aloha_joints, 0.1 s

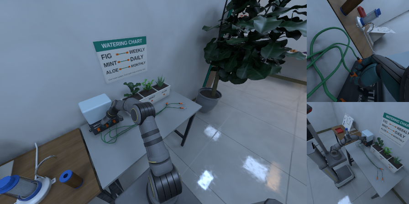R joints 21 48 23 77 29 46 -115, 600 53 57, 28 -3 -96, 11 99 0, 10, tips 13 27 104, 18 49 106, 3 50 105. Torso joints 525. Base. Camera 5 103 688, 59 -50 -63, -65 -76 0
[0.364, 0.845, 0.398, 1.345, 0.513, 0.803, -2.012, 0.13, 0.013, 0.027, 0.104, 0.018, 0.049, 0.106, 0.003, 0.050, 0.105, 0.525, 0.000, 0.000, 0.000]

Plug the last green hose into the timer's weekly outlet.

[0.364, 0.837, 0.398, 1.350, 0.512, 0.806, -2.007, 0.16, 0.013, 0.025, 0.104, 0.019, 0.050, 0.106, 0.003, 0.052, 0.105, 0.525, 0.000, 0.000, 0.000]
